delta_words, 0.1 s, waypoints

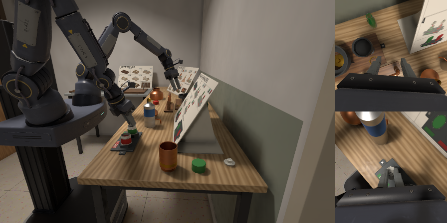R -162 266 677, 30 89 34, 75 0 -66, 15. L 61 179 1067, 36 91 -20, -48 0 -88, 53. Base. Camera 337, 0 30 95, 100 0 0

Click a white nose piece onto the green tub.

R down 1 tipaway 0 open 15 L right 0 B500499500
